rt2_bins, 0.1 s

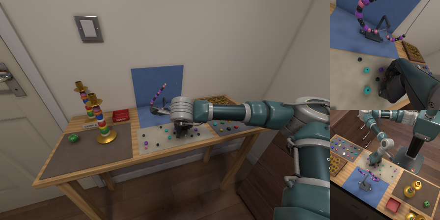R 506 -220 0, -1 -1 -100, 82 -57 -1, 11, tips 17 29 106, 18 65 108, 6 43 74, -10 40 66, -21 39 60. Base. Head -18 33. Camera 138 -30 402, 79 -25 -55, -30 -95 0

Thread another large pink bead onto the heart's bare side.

0 128 128 127 128 128 128 226 128 128 128 128 128 128 128 128 128 128 128 128 128 128 128 128 128 128 128 128
